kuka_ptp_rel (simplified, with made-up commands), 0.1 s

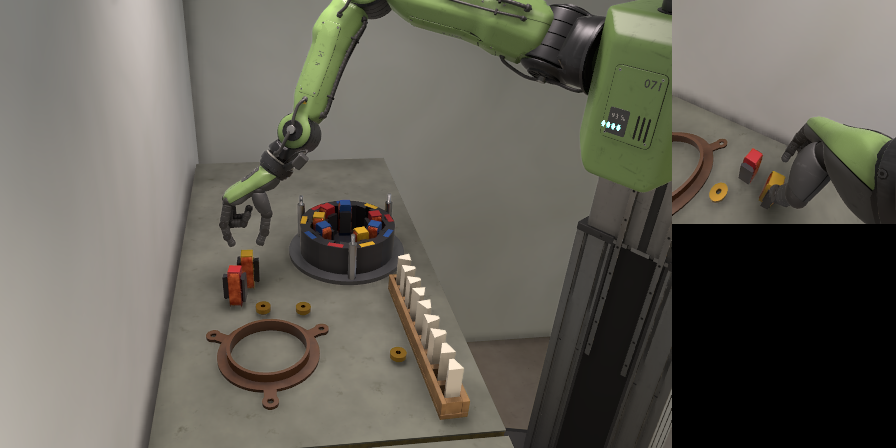R joints -57 117 96 -17 153, 494 -481 108, 14 20 -97, 83 -56 1, 22, tips 15 21 124, 15 73 125, 6 43 74, -10 40 66. Torso joints 779. Base. Camera 1003 390 725, -55 -66 -50, -77 63 2

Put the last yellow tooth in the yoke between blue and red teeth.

PTP_REL {A1 -0.39, A2 0.24, A3 -0.15, A4 0.03, A5 0.69}
GRIP(22.4)
